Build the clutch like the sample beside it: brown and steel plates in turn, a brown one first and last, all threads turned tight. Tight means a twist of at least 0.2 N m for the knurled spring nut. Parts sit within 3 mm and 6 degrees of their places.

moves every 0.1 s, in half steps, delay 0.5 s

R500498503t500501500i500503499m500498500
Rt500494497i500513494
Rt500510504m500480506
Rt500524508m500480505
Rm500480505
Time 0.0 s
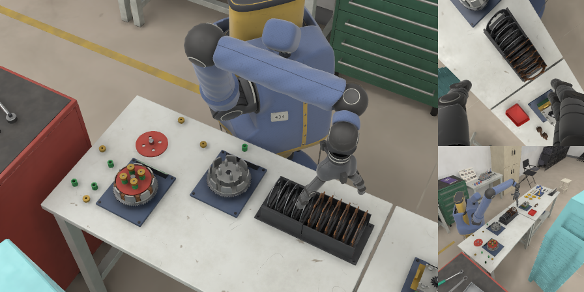C552 R566859481500600500595500531152t500408677i515590678m485590678e479780556

Rt500525506m500480503
Rt500525504m500480502
Rt500525503m500480501
Rt500526501m500480500
Rt500522499m500483499
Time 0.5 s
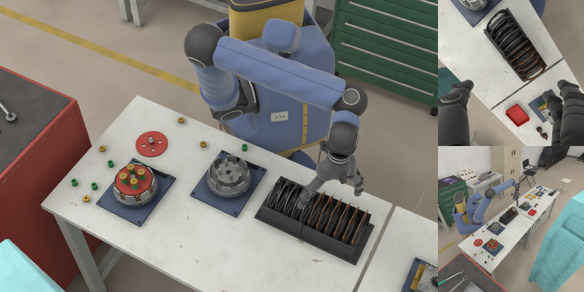C552 R566859481500600500595500531149t500417680i515602673m485575683e479780556

Rt500517498m500487498
Rt500512498m500491498
Rt500511497m500493498
Rt500510496m500494498
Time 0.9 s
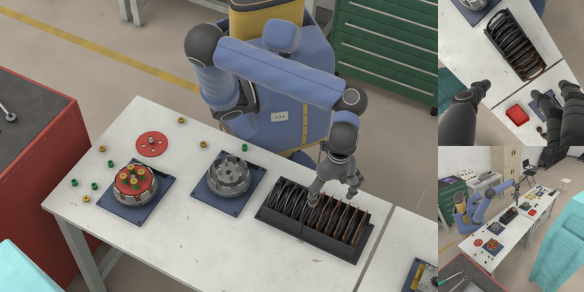C552 R566859481500600500595500531105t500449687i515603672m485551685e479780556

Rt500509495m500495497
R503496503t500509494m500496497
R503494505t500509494m500496497
Rt500509494m500496498
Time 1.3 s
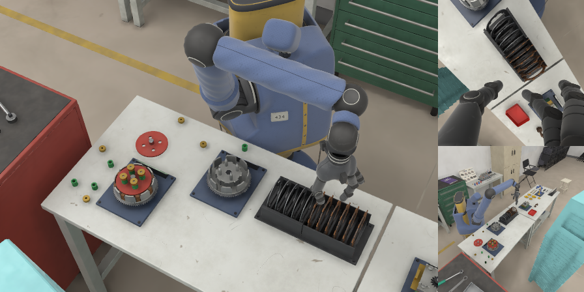C552 R566859481500600500595500531073t500473686i515603672m485533684e479780556

hold
hold
Rt500501499
hold
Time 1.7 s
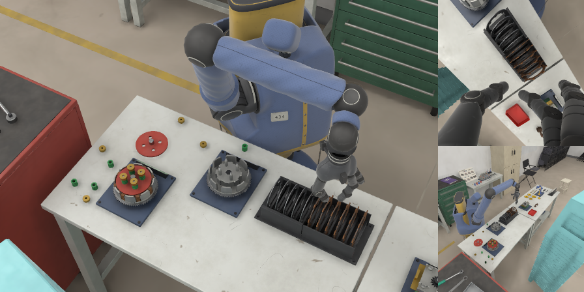C552 R566859481500600500595500531056t500485680i515603672m485526680e479780556

R502492504
R502484504e501488496
R503474503e499476494
R503466503e498468493
R500458503e499464494
